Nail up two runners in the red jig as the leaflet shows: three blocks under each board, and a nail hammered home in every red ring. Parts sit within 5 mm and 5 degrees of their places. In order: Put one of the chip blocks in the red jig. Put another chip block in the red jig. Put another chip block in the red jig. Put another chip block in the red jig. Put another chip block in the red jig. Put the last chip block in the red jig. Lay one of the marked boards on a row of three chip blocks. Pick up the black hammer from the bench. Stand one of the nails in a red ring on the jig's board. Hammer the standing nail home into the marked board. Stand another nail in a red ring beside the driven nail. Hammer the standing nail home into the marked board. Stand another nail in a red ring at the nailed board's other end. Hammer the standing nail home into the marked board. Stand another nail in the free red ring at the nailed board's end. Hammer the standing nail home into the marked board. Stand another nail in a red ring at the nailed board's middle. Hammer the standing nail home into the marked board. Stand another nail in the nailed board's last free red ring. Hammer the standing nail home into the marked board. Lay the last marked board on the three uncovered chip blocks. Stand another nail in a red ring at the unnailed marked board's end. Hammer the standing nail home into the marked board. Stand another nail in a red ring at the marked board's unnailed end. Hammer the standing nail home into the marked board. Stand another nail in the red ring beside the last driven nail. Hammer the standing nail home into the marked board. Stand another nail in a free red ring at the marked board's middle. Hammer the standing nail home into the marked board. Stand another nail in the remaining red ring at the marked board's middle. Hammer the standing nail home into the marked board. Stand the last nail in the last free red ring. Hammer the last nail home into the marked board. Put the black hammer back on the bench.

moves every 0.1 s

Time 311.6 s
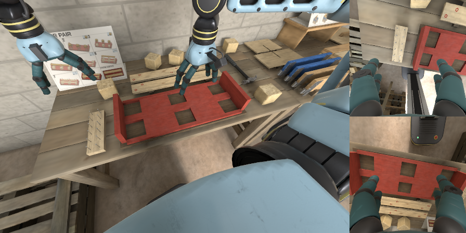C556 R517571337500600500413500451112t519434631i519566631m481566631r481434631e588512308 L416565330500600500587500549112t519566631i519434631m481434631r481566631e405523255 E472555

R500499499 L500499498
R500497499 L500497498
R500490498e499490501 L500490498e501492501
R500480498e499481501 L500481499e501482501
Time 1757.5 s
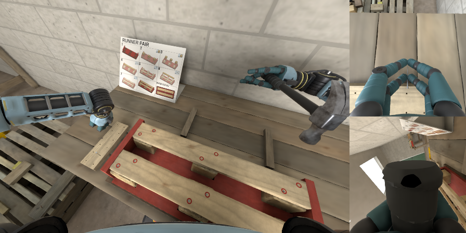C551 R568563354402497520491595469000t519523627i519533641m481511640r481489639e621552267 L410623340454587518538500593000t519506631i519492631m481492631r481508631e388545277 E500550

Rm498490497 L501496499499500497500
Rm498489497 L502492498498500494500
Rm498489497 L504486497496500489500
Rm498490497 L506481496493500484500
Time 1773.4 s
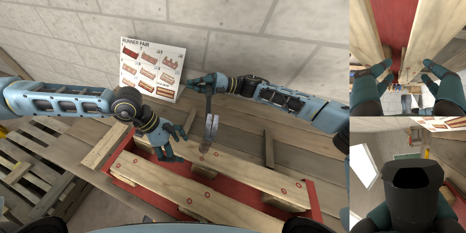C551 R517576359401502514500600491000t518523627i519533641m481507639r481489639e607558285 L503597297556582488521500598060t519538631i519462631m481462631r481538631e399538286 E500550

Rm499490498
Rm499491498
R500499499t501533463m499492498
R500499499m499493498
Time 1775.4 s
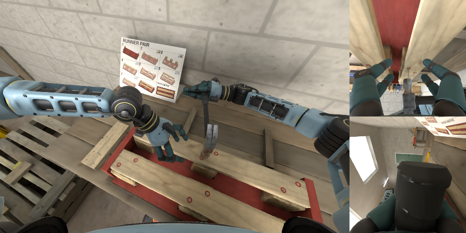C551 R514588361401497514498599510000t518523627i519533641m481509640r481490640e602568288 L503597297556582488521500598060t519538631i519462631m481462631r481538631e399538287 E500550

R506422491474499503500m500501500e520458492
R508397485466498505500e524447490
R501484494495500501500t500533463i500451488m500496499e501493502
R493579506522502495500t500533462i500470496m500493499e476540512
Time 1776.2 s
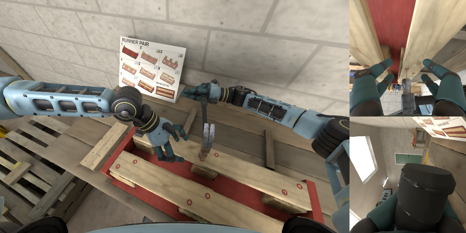C551 R514583360401497514497600502000t518527624i519539641m481511640r481489640e604564286 L503597297556582488521500598060t519538631i519462631m481462631r481538631e399538285 E500550

R501485495497500500500t501529465i500449492m500502500e502494500
R493579506523502495500i500465497m500494499e476540512
R492595511527502495500i500462496m500495499e472549513
R497526504506501499500t500529465i500459495e492513504
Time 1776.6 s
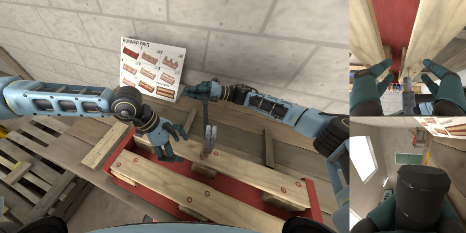C551 R514589361401497514498599510000t519527624i519540641m481512640r481490640e601568288 L503597297556582488521500598060t519538631i519462631m481462631r481538631e399538287 E500550

R505422491474499503500i500454494e521459491
R508397485467498504500t500528466i500451493m500499500e526447488
R501485494497500500500i500448491e502494500
R493578506523502495500t500529466i500463496m500492499e476541511
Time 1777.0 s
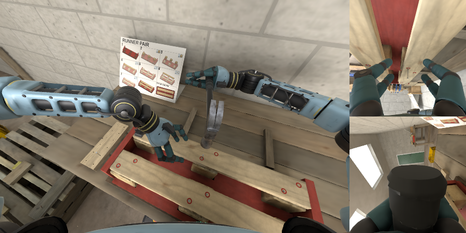C551 R515569359401497514496599491000t519526625i519538641m481514640r481490640e607558287 L503597297556582488521499598060t519538631i519462631m481462631r481538631e399538287 E500550

R492596511527502495500i500460495m500495499e471550514
R498543505510501497500t500529467i500456494m500499500e488520505
R506478493485500497500i500451493e512480496
R509449486474499497500i500449492e521462492
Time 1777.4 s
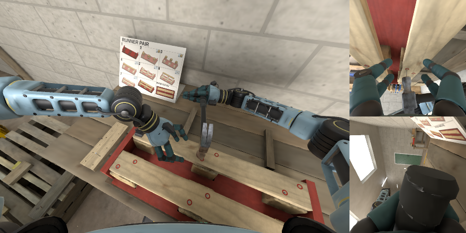C551 R514590361401499514500600506000t519527625i519538641m481510640r481490640e602567287 L503597297556582488521500598060t519538631i519462631m481462631r481538631e399538285 E500550

R508456489478500498500i500446490m500498499e516469493
Rt500529467i500445488m500495499e505484499
R501494500i500443487m500493499
Rt500530465i500441485
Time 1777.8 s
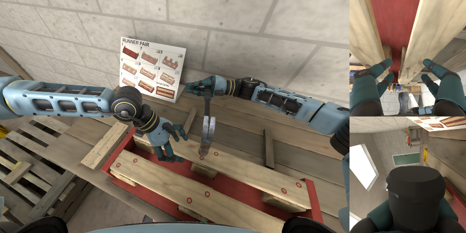C551 R516579359401503514501599490000t519525626i519536641m481517641r481490640e607559286 L503597297556582488521500598060t519538631i519462631m481462631r481538631e399538287 E500550

Rt500530466
R500482497493499502500t500531465i500441484
R500443496485499507500t500531464i500441483m500490498e504478499
R498446499489499508500i500440483m500488498e501485501
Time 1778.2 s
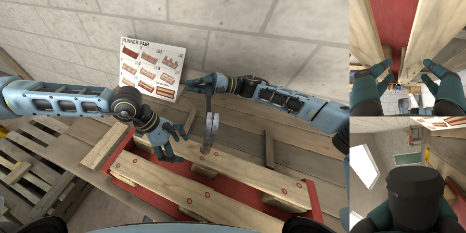C551 R517573359401500514498599487000t519524626i519535641m481519641r481490640e607557285 L503597297556582488521500598060t519538631i519462631m481462631r481538631e399538286 E500550

R492525507515501502500i500440482m500488498e485523510
R488599512534503496500m500488497e467557517
R490599511531503495500m500490497e469553514
R497526502506501499500e491513505
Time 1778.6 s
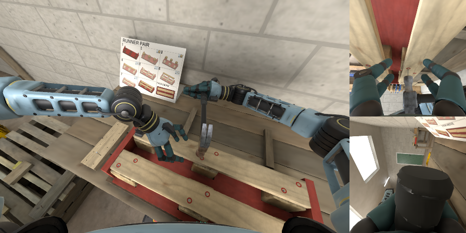C551 R514589363401495514496599512000t518524626i519534641m481506638r481490640e600569289 L503597297556582488521500598060t519538631i519462631m481462631r481538631e399538286 E500550

R506423490473498503500m500500501e522457492
R509398485465498504500m500501500e528445489
R502485495494500500500i500446485m500499500e502494501
R493579506522502495500t501533463i500462494m500496499e474542511
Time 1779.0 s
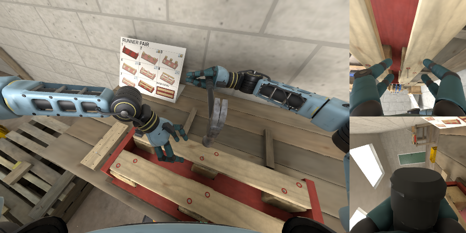C551 R516569361401495514494599491000t518524627i519533641m481509639r481490640e606558287 L503597297556582488521499598060t519538631i519462631m481462631r481538631e399538287 E500550

R492596511528502494500i500460493e469550514
R497527504507501498500i500455492m500502501e492513503
R506423491474499503500t500530465i500450491e522458493
R508397484467498505500i500447489e528446489
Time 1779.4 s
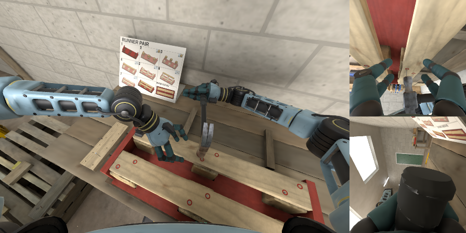C551 R514584362401496514496600502000t519526625i519537641m481511640r481490640e602565287 L503597297556582488521500598060t519538631i519462631m481462631r481538631e399538285 E500550

R501485494497500500500i500445488m500501500e503493499
R493578506524502495500i500444486e473542512
R492596512528502494500i500441484m500496499e469550513
R497527505507501498500i500440483m500497499e491514504
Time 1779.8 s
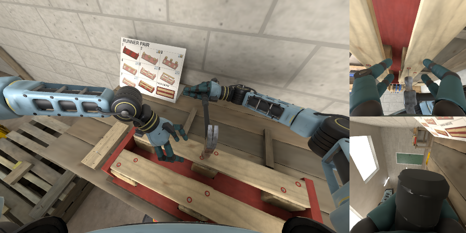C551 R514590363401495513497599511000t519525626i519535641m481512640r481490640e600569290 L503597297556582488521500598060t519538631i519462631m481462631r481538631e399538287 E500550

R505423491474499503500i500440483e522459493
R508397484467498505500i500440482e529448488
R502484494496500501500i500445485m500498500e502493501
R494579506523502495500i500462494m500490499e473540512
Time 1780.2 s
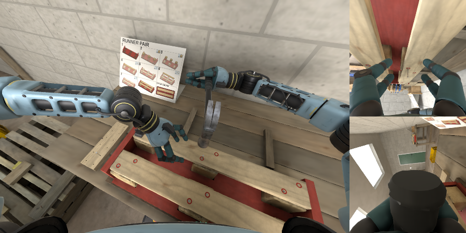C551 R516570361401495514494599491000t519523627i519533641m481514640r481490640e606559287 L503597297556582488521499598060t519538631i519462631m481462631r481538631e399538287 E500550

R492597512528503494500i500460493e469550513
R497528505506501498500i500455492m500498500e491514504
R505422491473498503500i500451491e522458493
R508396484467498505500i500448489m500501500e528447490
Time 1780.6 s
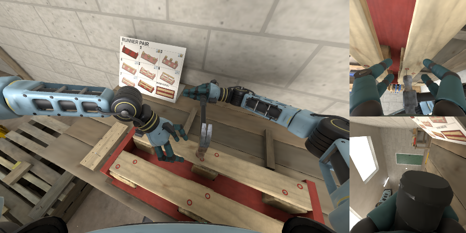C551 R514585362401496514496600502000t519525625i519537641m481512640r481490640e602565287 L503597297556582488521500598060t519538631i519462631m481462631r481538631e399538285 E500550

R501484494497500500500i500445488m500498499e502492501
R494579506524502495500i500444486m500491499e473540512
R492597512528502494500i500442484m500495499e468551513
R497527504507501499500i500440483m500499500e491515504
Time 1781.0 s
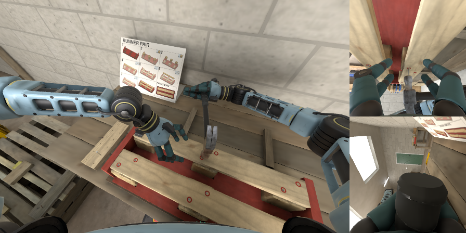C551 R514591364401495513497599511000t519525626i519535641m481511640r481490640e599569290 L503597297556582488521500598060t519538631i519462631m481462631r481538631e399538287 E500550

R506421491474499503500e523460492
R508396485468498505500t499531464i500440482e529446489
R501484495497501500500m500501500e503494500
R493579506524503495500e473541513
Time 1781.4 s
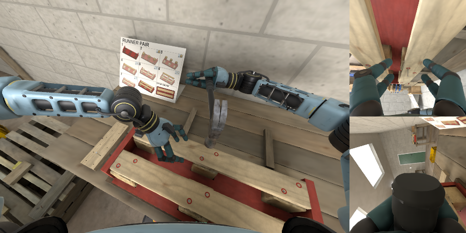C551 R516570362401495514494599491000t518524627i519533641m481515641r481490640e606559288 L503597297556582488521499598060t519538631i519462631m481462631r481538631e399538287 E500550

R491596511528503494500m500495499e469549513
R497543504510501497500t500532463m500498500e487521504
R505478493484500497500m500498499e513482496
R510450486473499497500e524462491
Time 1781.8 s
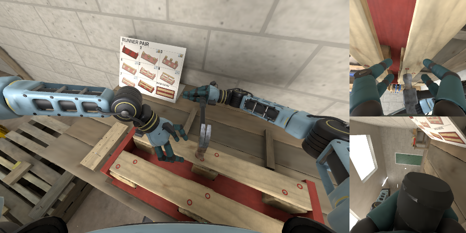C551 R514591363401497514498600507000t518524627i519533641m481511640r481489640e600568288 L503597297556582488521500598060t519538631i519462631m481462631r481538631e399538285 E500550

R509458488478500498500m500501500e517470495
Rm500498500e507485497
Rm500495500
R499499500
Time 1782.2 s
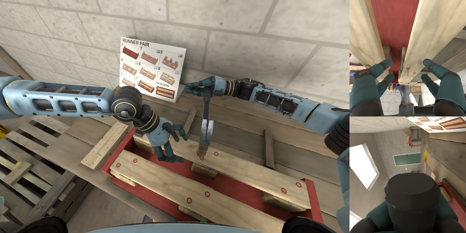C551 R517581361401501514500600490000t518524627i519533641m481520641r481490640e605561287 L503597297556582488521500598060t519538631i519462631m481462631r481538631e399538287 E500550

hold
R499481496493499502500m500487498
R500441493485499507500m500484498e507478497
R497444495489499508500m500484497e505482498
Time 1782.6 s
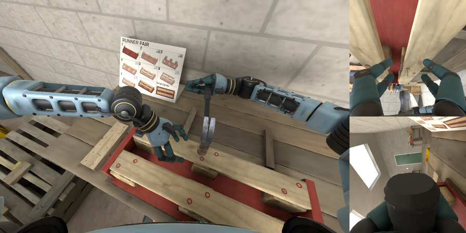C551 R517578361401500514498599490000t518524627i519533641m481520641r481490640e606559286 L503597297556582488521500598060t519538631i519462631m481462631r481538631e399538286 E500550

R492524505514501502500m500486498e485520510
R488598511534502496500m500484496e464556518
R491599511531503495500m500489497e466554515
R497526502506501499500e491516503
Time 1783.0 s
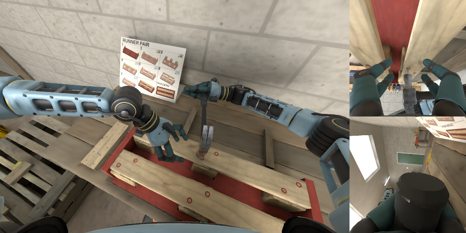C551 R514591363401494513495599513000t518524627i519533641m481505638r481490640e599570290 L503597297556582488521500598060t519538631i519462631m481462631r481538631e399538286 E500550

R506422489473499503500m500499500e525459491
R509396484466497504500m500503501e530446489
R502484495495500500500m500502501e502492502
R493579507523502495500i500456491e471540513
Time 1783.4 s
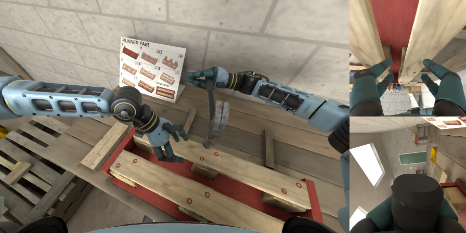C551 R516570361401494513493599492000t518523627i519533641m481509639r481489640e606560288 L503597297556582488521499598060t519538631i519462631m481462631r481538631e399538287 E500550

R491596511528503495500i500454490e467549515
R497527504506501498500i500451489m500501500e491514504
R506422490473499503500i500447487m500502500e525460491
R509397484467498504500i500444486m500501500e530448489
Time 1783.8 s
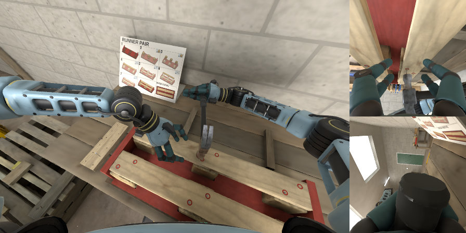C551 R515585362401494514495600504000t518524626i519535641m481512640r481489640e602566287 L503597297556582488521500598060t519538631i519462631m481462631r481538631e399538285 E500550

R501485494497500500500i500442484m500497499e502493501
R493579507524502495500i500457492m500491498e471540513
R491596512528502495500i500454491m500495499e466549514
R497527504507501499500i500452490m500499500e490515505
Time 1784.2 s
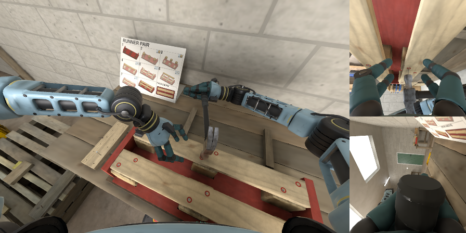C551 R514591364401494513495599512000t518525626i519535641m481510639r481490640e598570290 L503597297556582488521500598060t519538631i519462631m481462631r481538631e399538287 E500550

R505422490474498503500i500448488e524459492
R508396484467498504500i500446487m500501500e532446487
R501484495497501500500i500443485e503494500
R493578507524503495500t501532463i500461494m500492499e471541513
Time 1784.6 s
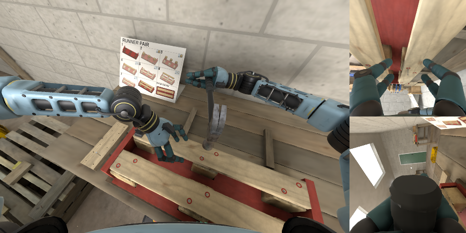C551 R516570362401493514492599492000t518524626i519534641m481514640r481490640e605560288 L503597297556582488521499598060t519538631i519462631m481462631r481538631e399538287 E500550

R492597511528502494500i500458493e466549515
R497528504507501498500i500455492m500498500e490514505
R505422490474498503500t500530464i500450491e524460492
R508396485467498505500i500447489e531447488
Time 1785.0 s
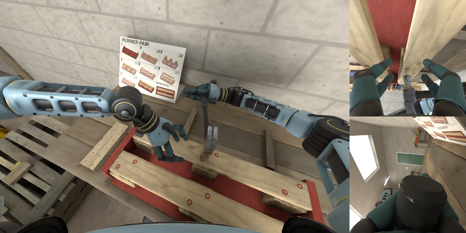C551 R515585363401494513495600504000t519526625i519537641m481511640r481490640e601566288 L503597297556582488521500598060t519538631i519462631m481462631r481538631e399538285 E500550

R501484495497501500500i500445488m500502500e503493501
R493579507523503495500i500452491m500494499e471541513
R491596511528503494500i500449489m500494499e466550515
R497527504507501498500i500447488m500497499e490514505
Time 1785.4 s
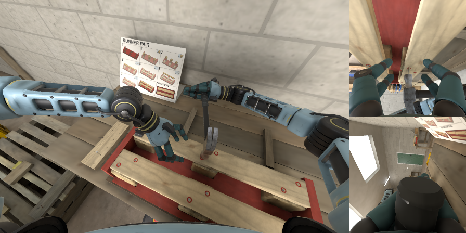C551 R514591364401494513495599513000t519525626i519536641m481512640r481490640e598570290 L503597297556582488521500598060t519538631i519462631m481462631r481538631e399538287 E500550

R505422490474498503500i500444486e525459491
R508397484467498505500i500442485e531446489
R502485494497500500500i500441484e503493500
R493578507524502495500t499532463i500457492m500496500e470542513
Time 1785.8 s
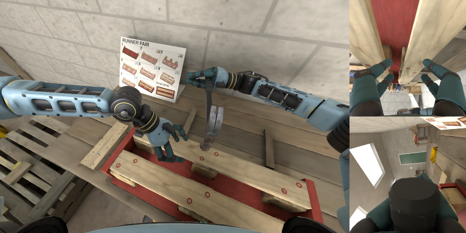C551 R516569361401493513492599491000t519524626i519534641m481515640r481490640e605559287 L503597297556582488521500598060t519538631i519462631m481462631r481538631e399538286 E500550

R491596512528502495500i500454491m500496500e464552515
R497528504507501499500i500451490m500498500e490515504
R506423490474499503500i500448489e525460492
R508397484467498504500i500445487e532446488
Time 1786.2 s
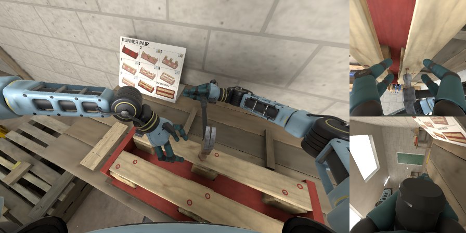C551 R515585363401494513494600505000t518525625i519536641m481511640r481490640e601567288 L503597297556582488521500598060t519538631i519462631m481462631r481538631e399538285 E500550

R501484494497501500500i500442485m500501500e503493501
R493578506523502495500i500450489e470541514
R491596512528502495500i500447488m500494499e464551515
R497528505507501498500i500445486m500497499e490514504
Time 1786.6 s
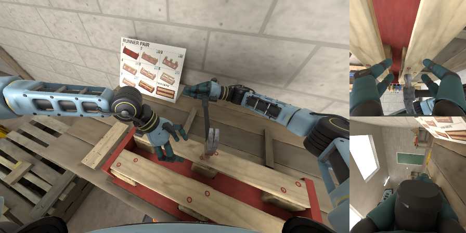C551 R514591365401494513496599513000t518525626i519535641m481512640r481490640e598570291 L503597297556582488521500598060t519538631i519462631m481462631r481538631e399538287 E500550

R505423491474499503500i500442484e525459492
R508397484467498504500i500441484e532448488
R501485494497501500500i500441483e503495500
R493578506524502495500t500532463i500453490m500496500e470541513
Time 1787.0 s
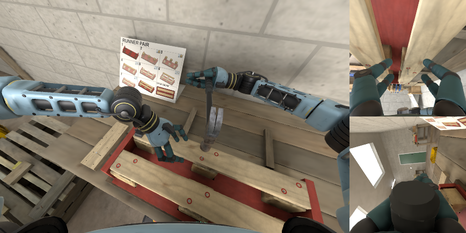C551 R516571363401494513493600493000t518524626i519534641m481513640r481490640e605560288 L503597297556582488521499598060t519538631i519462631m481462631r481538631e399538287 E500550

R491596511528502495500i500451489m500496500e465549514
R497527504507501499500i500448487m500498500e490513505
R505422491474499504500i500444486e525460492
R508396484467498504500i500442484e533447487
